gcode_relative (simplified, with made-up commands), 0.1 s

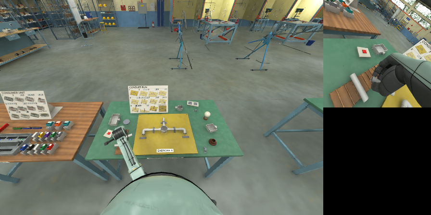R 573 334 66, 0 -1 -100, 89 45 0, 15, tips 19 40 148, 31 74 150, 8 75 149, -13 52 68. Base. Head 0 45. Camera 112 0 891, 71 0 -71, 0 -100 0

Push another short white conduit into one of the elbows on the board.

G91 G1 X-3.2 Y-16.8 Z0.2 A-0.2 B0.1 C5.6 S0.5
